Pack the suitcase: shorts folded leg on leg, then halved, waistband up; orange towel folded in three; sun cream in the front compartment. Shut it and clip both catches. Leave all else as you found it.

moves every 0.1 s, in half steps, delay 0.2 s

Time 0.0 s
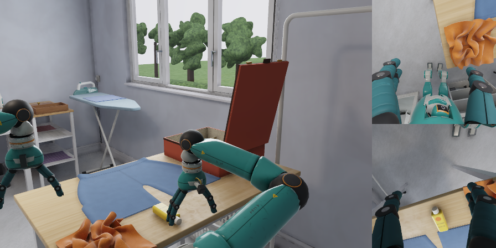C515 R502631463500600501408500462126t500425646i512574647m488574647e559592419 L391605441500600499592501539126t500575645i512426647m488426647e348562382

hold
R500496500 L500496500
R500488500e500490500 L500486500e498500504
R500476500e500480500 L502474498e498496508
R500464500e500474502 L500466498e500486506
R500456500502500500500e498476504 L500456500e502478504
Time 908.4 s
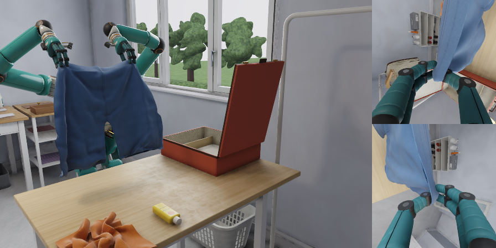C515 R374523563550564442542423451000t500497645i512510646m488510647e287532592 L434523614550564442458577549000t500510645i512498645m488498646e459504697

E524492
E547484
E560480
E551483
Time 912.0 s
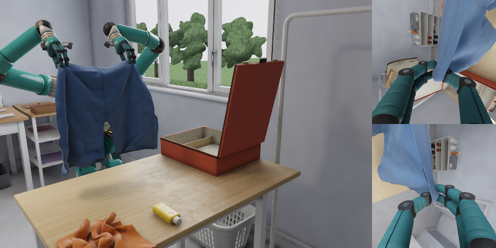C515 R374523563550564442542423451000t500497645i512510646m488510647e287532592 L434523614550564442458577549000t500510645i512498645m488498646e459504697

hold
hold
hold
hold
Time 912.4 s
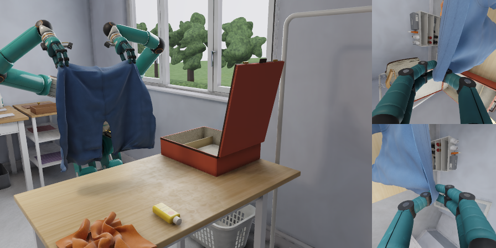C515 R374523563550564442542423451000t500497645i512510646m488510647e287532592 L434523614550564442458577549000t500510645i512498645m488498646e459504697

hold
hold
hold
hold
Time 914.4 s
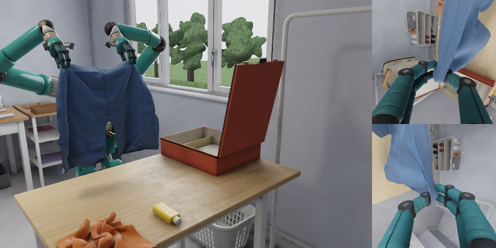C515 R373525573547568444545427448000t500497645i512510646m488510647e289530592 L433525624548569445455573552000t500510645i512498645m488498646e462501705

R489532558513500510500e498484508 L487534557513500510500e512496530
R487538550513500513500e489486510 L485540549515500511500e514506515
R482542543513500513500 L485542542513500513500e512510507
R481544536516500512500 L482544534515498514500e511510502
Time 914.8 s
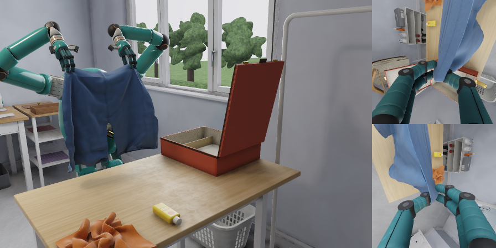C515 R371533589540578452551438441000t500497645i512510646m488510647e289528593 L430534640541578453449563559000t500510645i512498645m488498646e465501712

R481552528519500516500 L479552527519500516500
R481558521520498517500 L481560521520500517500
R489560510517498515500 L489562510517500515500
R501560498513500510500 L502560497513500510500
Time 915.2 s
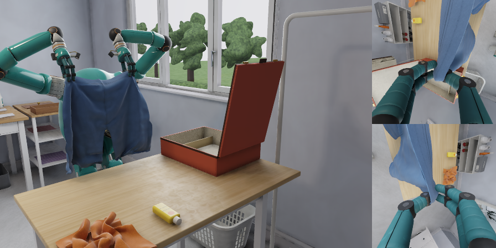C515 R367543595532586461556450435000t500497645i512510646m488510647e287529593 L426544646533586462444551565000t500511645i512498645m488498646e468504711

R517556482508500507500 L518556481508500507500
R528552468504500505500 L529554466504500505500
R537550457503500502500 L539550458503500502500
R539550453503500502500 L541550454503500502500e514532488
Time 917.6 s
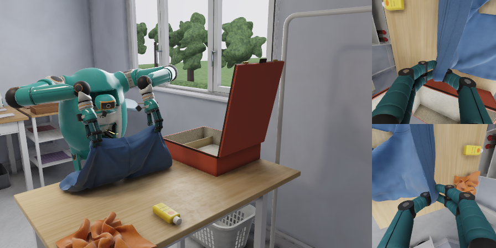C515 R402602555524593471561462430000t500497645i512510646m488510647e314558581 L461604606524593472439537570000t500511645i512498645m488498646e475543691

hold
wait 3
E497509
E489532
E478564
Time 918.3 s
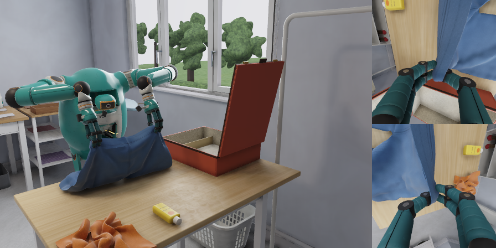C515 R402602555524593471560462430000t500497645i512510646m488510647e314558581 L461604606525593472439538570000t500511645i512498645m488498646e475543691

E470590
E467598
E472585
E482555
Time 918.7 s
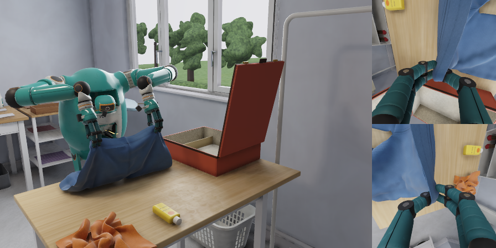C515 R402602555524593471560462430000t500497645i512510646m488510647e314558581 L461604606525593472439538570000t500511645i512498645m488498646e475543691

hold
hold
hold
hold
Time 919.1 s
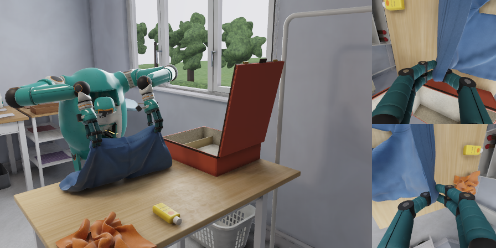C515 R402602555524593471560462430000t500497645i512510646m488510647e314558581 L461604606525593472439538570000t500511645i512498645m488498646e475543691

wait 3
R501500503500498500500 L500498504 B501500499
R504500506 L500498511 B503501496
R509500510502496501500 L503500516500498500500 B505501493
R512500515 L505502521500496500500 B507501491
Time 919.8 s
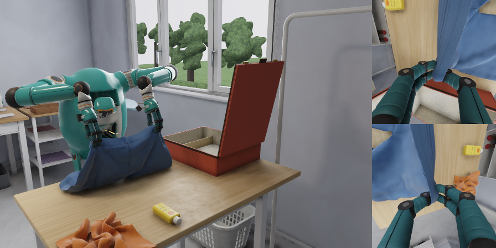C515 R402602555525593471561462430000t500497645i512510646m488510647e314558581 L461603606525593472439538570000t500511645i512498645m488498646e476543691

R511500517500496500500 L505500527500494500500 B509501488
R512500521500494500500 L503500533500494500500 B510502486
R515500524500492500500 L504500537502494501500 B511502484
R518498527500492500500 L503500543502492501500 B513502482
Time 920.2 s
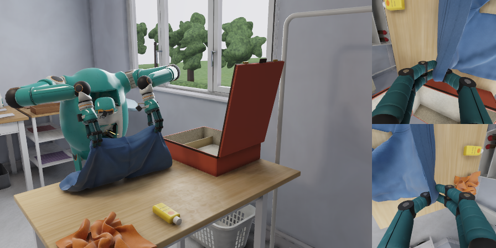C515 R402602555524593471561463430000t500497645i512510646m488510647e314558580 L461603606525593471439538570000t500511645i512498645m488498646e481542689

R518498529500492500500 L503500545500492500500 B514502481
R520502531500492500500 L505502545500492500500 B515502480
R520502533500492500500 L505502549502492501500 B515502479
R520498532500490500500 L503500550502492501500 B515502478
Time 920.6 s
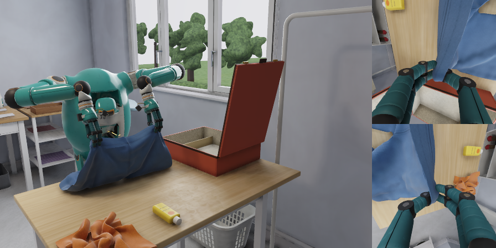C515 R402602555524593471561462430000t500497645i512510646m488510647e315559579 L461603606525593471439538570000t500511645i512498645m488498646e489541685

R519498531500490500500 L504500550500492500500 B515502478
R519500533500492500500 L505500550500490500500 B516502479
R520500531502492500500 L504500548500490500500 B515503480
R519500528502492500500 L503500545502492500500 B514503480
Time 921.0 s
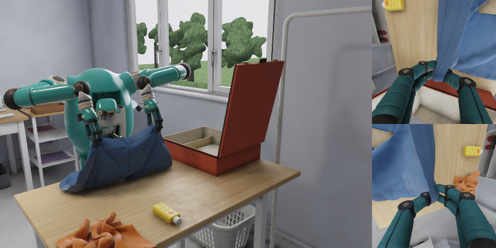C515 R402602555524593471561462430000t500497645i512510646m488510647e314559577 L461603606525593471439538570000t500511645i512498645m488498646e496540678

R517500529500492500500 L504500543502494500500 B513502481
R514498527500492498500 L504498539500494500500 B513501483
R513500522500494498500 L501498535500494500500 B511501485
R511500520500496500500 L502500529500494500500 B509502487
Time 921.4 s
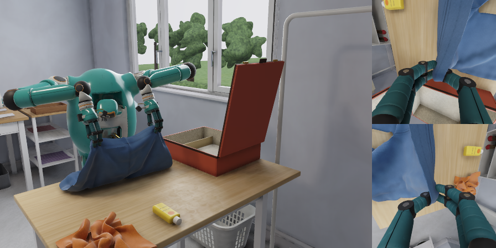C515 R402602555525593472561462430000t500497645i512510646m488510647e314560575 L461603606525593471439538570000t500511645i512498645m488498646e502539672

R510500517500496502500 L503500527 B508502489
R509498513500496500500 L504498521500496500500 B506501492
R505498509 L501500512 B504500495
hold
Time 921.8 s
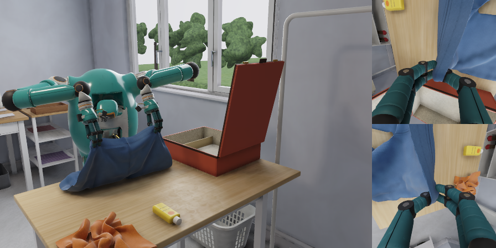C515 R402602555524593472561463430000t500497645i512510646m488510647e314560574 L462603606525593471439538570000t500511645i512498645m488498646e506538668

R500498502
hold
hold
L500500500
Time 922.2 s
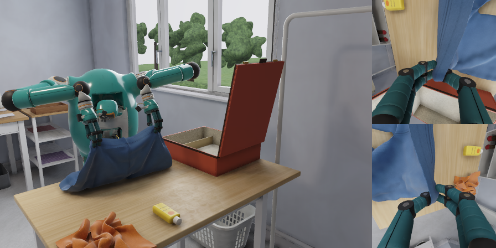C515 R402602555525593472561462430000t500497645i512510646m488510647e314560574 L461603606525593472439538570000t500511645i512498645m488498646e506538668

hold
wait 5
R500498500 L500498500
R500496500 L500496500
R500496500e501504492 Le505504494
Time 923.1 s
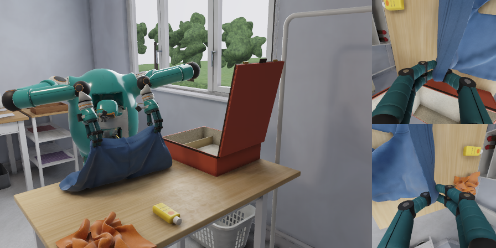C515 R402602555525593472561462430000t500497645i512510646m488510647e314560574 L461603606525593472439538570000t500511645i512498645m488498646e506538668

Re501510486 L500498500e509512489
R498500500500500500500e502518480 Le513518485
Re502516478 L500492500e513516487
Re506520476 L498494502e513522485
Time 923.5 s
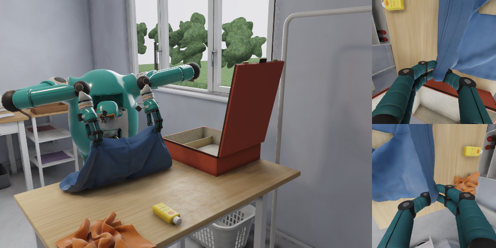C515 R402602555525593472561463430000t500497645i512510646m488510647e314562572 L461603606525593472439538570000t500511645i512498645m488498646e508541666

Re508524477 Le511524485
Re510526477 Le510526485
Re512528479 Le510530485
Re512530481 Le507532487
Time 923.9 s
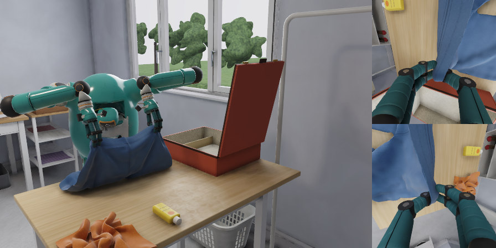C515 R402602555525593472561462430000t500497645i512510646m488510647e316568567 L461603606525593471439538570000t500511645i512498645m488498646e510546662

R500496500e514526483 L498496500e505528488
Re514528483 Le503530488
Re516530483 L500500500e503534488
R500500500e515530485 L500498500500500500500e503534490
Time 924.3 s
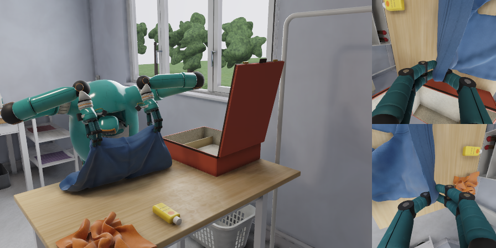C515 R402602555525593472561462430000t500497645i512510646m488510647e318574563 L461603606525592471439538570000t500511645i512498645m488498646e512553660

Re515526489 L500498500e501528492
R500500498e513520491 L500500500e501524492
Re513516493 Le499520494
hold
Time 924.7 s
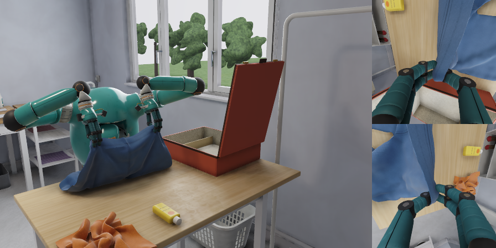C515 R402602555525592472561462430000t500497645i512510646m488510647e321580560 L461603606525592471439538570000t500511645i512498645m488498646e512560658

R500502500e508512497 L500502500e500514496
Re506510497 Le502514496
hold
hold
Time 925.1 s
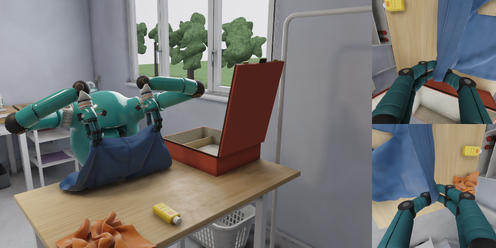C515 R402602555525593472561462430000t500497645i512510646m488510647e323583559 L461603606525592471439538570000t500511645i512498645m488498646e512563657

hold
hold
hold
hold
hold
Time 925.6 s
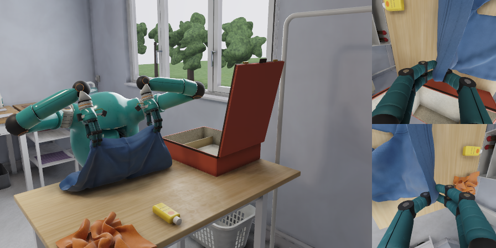C515 R402602555525593472561462430000t500497645i512510646m488510647e323583559 L461603606525592471439538570000t500511645i512498645m488498646e512563657

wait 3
E504491
E518468
E537436
E553407
E561393
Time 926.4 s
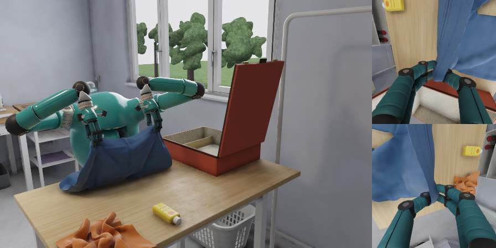C515 R402602555525593472561462430000t500497645i512510646m488510647e323583559 L461603606525592471439538570000t500511645i512498645m488498646e512563657

E558399
E543424
hold
hold
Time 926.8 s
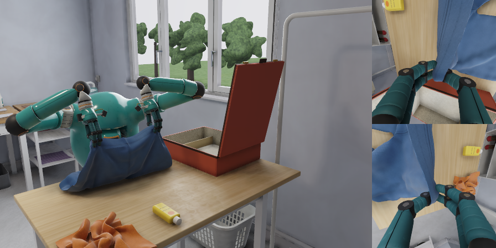C515 R402602555525593472561462430000t500497645i512510646m488510647e323583559 L461603606525592471439538570000t500511645i512498645m488498646e512563657

hold
hold
hold
hold
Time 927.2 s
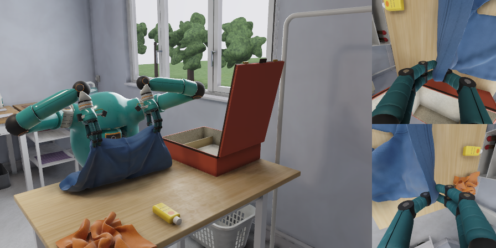C515 R402602555525593472561462430000t500497645i512510646m488510647e323583559 L461603606525592471439538570000t500511645i512498645m488498646e512563657

hold
R506510492502500501500e497494501 L507510490502500501500
R516520481e502492501 L516520481
R525530470501500503500e512504497 L525532470501500503500
R531540464503500504500e520516494 L533540463503500504500
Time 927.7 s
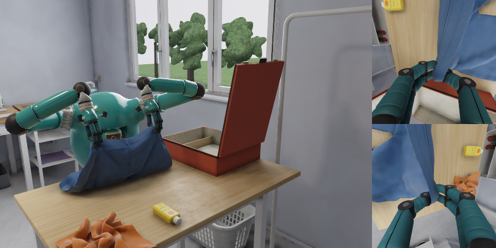C515 R404605553524593472561463430000t500497645i512510646m488510647e323582559 L463606604525593472439537570000t500511645i512498645m488498646e512565657

R533546458 L535544459
R533544458501500503500 L533544458501500503500
R532542460501500503500 L534544461503500504500
R533546463504500502500 L536544462
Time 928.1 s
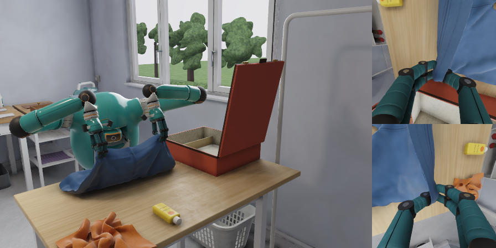C515 R411614544522594474561466429000t500497645i512510646m488510647e329586558 L470615595522594474438534571000t500511645i512498645m488498646e515571657

R533546463504500502500 L534546461502502501500
R531546462 L532546460504502502500
R531544462501500503500 L533546463503500504500
R533546463 L533546463501500503500
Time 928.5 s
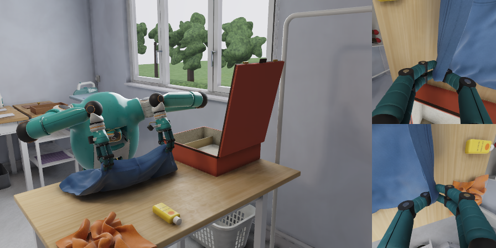C515 R418624536520595476562469428000t500497645i512510646m488510647e336591557 L477625587521595477438531572000t500511645i512498645m488498646e515577655

R533546463502500501500 L533546463501500503500
R531548462504500502500 L532548464e498520490
R533548463 L532548464502500501500e495518487
R532548464501500503500 L531546464e494524484
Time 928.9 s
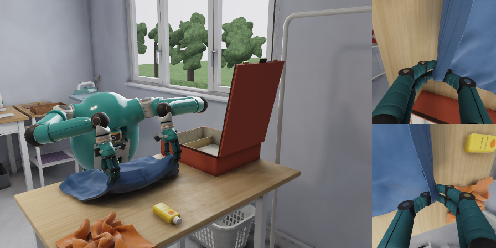C515 R426636526518596479563473427000t500497645i512510646m488510647e344595558 L485637578518596479437528572000t500511645i512498645m488498646e515583653

R531548464501500503500 L533548463501500503500e495524487
R530550465502500501500 L532550464503500504500
R529542467502500501500 L529542467
R524536472 L524538474502502501500
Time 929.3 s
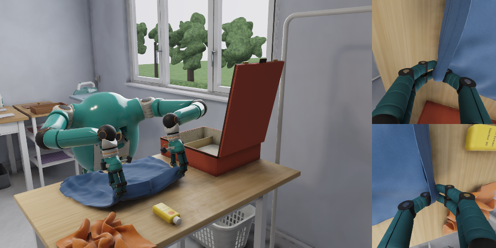C515 R432645519516597481563475427000t500497645i512510646m488510647e354599559 L491646571516597481436525573000t500511645i512498645m488498646e514588650

R518528480 L518528480
R511520485500500500500 L511518485500500500500
L505510494
R501502498
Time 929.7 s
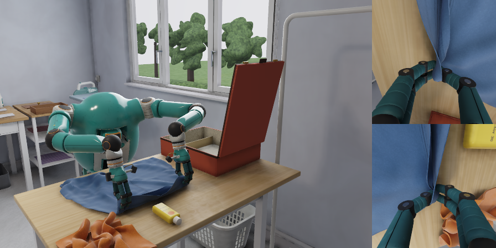C515 R436652515516597482563476426000t500497645i512510646m488510647e362601561 L495653566516597482437524574000t500511645i512498645m488498646e512591647

hold
hold
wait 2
R501502498501500503500t500526483i500480490m500476488
R503502499503500504500t500515489i500488494m500485492
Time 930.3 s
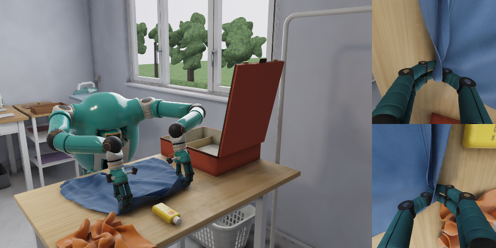C515 R436652514516597481563476426000t500497645i512510646m488510647e362601561 L495653566516597482437524574000t500511645i512498645m488498646e512592647

R504504500505500504500t500494498i500503499m500502498
R503506499505500504500t500478501i500514501m500514500
R501506498505500504500t500476501i500517501m500517500
R501506498t500479501m500515501
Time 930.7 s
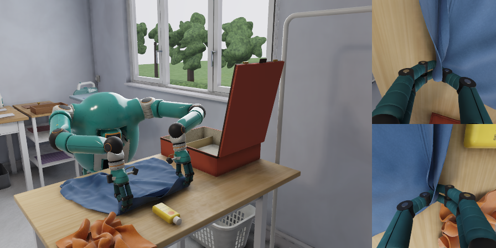C515 R437653514513598484564480426006t500490644i512514646m488513646e366600563 L495653566516597482437524573000t500511645i512498645m488498646e512592647

R501504498504500502500t500492500i500506500m500506500
R501502498t500499500i500501500
Rt500501500m500499500
Rt500506499i500495499m500495499
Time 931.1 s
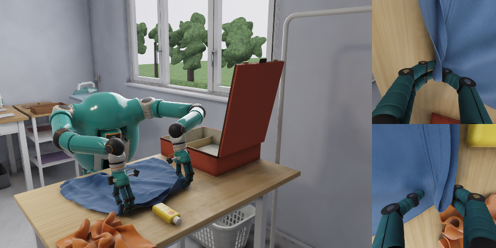C515 R437654514511598487564483425037t500472645i512526646m488526647e369600564 L495653566516597482437524573000t500511645i512498645m488498646e512592647

Rt500510497i500492498m500491498
Rt500511497i500491498m500491498
Rt500497501i500503501m500504501
hold
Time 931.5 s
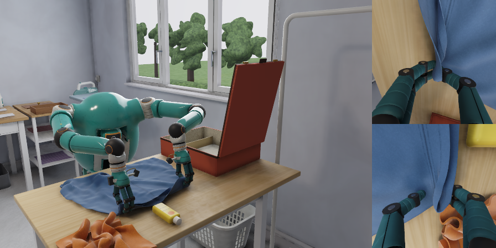C515 R437654514511598487564483425021t500481643i512519645m488519645e369600564 L495653566516597482437524574000t500511645i512498645m488498646e512592647

hold
Rt500497501
hold
R504498497t500493500i500507500m500507500
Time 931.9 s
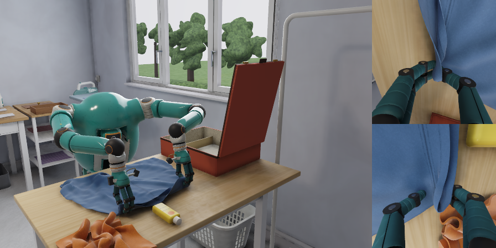C515 R437654514511598487564483425033t500474645i512525647m488525647e369600564 L495653566516597482437524574000t500511645i512498645m488498646e512592647

R509490491t500489500i500511500m500510500
R512478488t500491500i500509500
R510464489499502502500
R506454492499504502500
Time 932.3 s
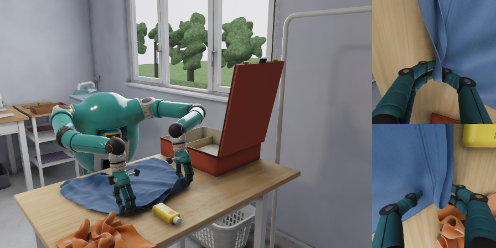C515 R438652512511598487564483425051t500465646i512533647m488533647e373598565 L495653566516597482437524573000t500511645i512498645m488498646e512592647

R504448497500508500500
R501446503500510500500
R500450504500512500500
R498456508500514500500
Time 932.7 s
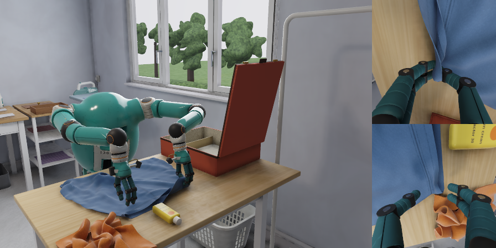C515 R439641512510599486560483422054t500464646i512535647m488535647e376591567 L495653566516597482437524574000t500511645i512498645m488498646e512592646

R498460514502518501500
R495464524502520501500
R494466532502520501500
R490470540502520501500
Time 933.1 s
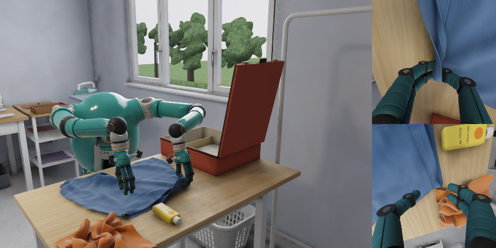C515 R439632515508599486550484415054t500464646i512535647m488535647e374587566 L495653566516597482437524574000t500511645i512498645m488498646e512592647

R491472547504522502500
R489476550504520502500
R488482549502518501500
R488488543502514501500
